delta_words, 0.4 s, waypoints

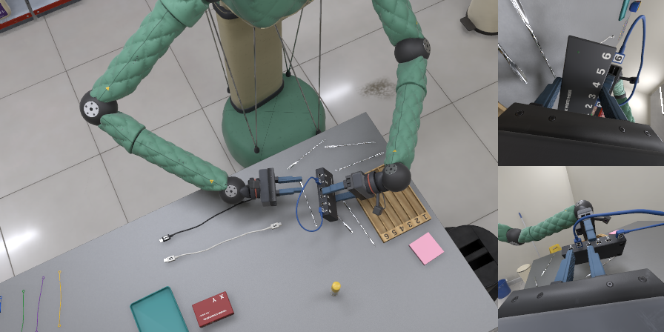R 53 1584 653, 100 -4 5, 5 2 -100, 25. L 155 1616 630, -88 47 -6, -47 -88 -2, 70. Camera 1692, -6 91 41, 100 6 0

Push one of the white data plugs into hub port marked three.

R left 57 down 8 near 30 tipaway 24 tipleft 10 L up 1 tipaway 0 close 10
